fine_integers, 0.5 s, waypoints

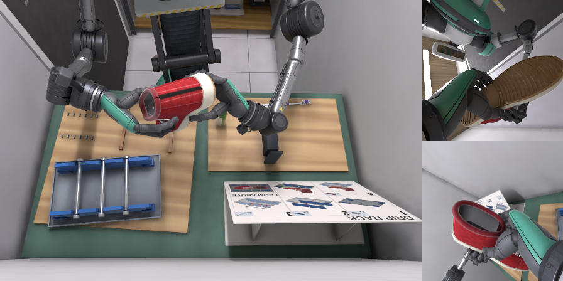R 472 -84 346, -20 98 -9, 93 16 -32, 55, tips 15 12 124, 21 82 125, 4 82 125, -12 84 122, -27 88 109. L 453 -33 315, 19 -94 29, 96 12 -26, 64, tips 16 -8 125, 21 -87 126, 4 -86 126, -12 -86 121, -27 -88 110. Base. Camera 782 -60 911, -35 9 -93, 19 98 3
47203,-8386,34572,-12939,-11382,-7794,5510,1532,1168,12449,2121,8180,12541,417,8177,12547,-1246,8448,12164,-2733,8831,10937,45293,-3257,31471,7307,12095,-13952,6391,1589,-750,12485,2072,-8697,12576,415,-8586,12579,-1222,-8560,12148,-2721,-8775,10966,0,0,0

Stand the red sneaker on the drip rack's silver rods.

47168,-8372,34587,-12946,-11370,-7783,4010,1797,4701,11636,2085,6105,12216,421,7019,12337,-1244,7955,12083,-2731,8702,10936,45266,-3273,31560,7299,12054,-13951,6969,1601,-383,12483,2092,-8949,12591,408,-8819,12615,-1226,-8779,12158,-2723,-8990,10862,-11,-2,-1
